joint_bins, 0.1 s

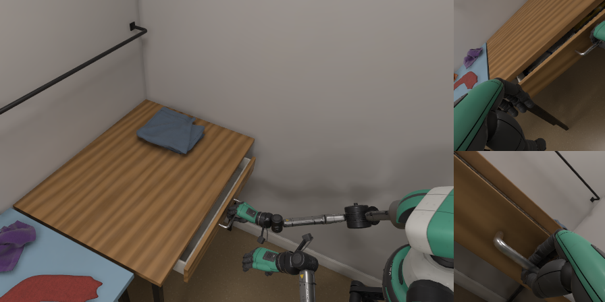R joints 41 20 -44 65 -48 -28 87, 719 -167 741, 65 -4 -76, 76 1 65, 0, tips 15 43 123, 17 52 124, 4 50 122, -12 47 120, -27 52 108. L joints 73 49 -66 124 40 -82 62, 508 106 929, 9 -1 -100, -99 10 -9, 50, tips 15 -14 125, 21 -79 125, 4 -79 126, -13 -79 122, -27 -82 109. Torso joints 219. Base. Camera 466 682 1952, 25 -69 -67, -91 -41 9

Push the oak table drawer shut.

128 128 128 128 128 128 128 0 128 126 128 128 129 129 128 128 128 128 128 128 128 128 128 128 128 128 128 128 128 128 133 128 128 128 128 128 128 128 128 128 128 128 128 128 128 128 128 128 128 128
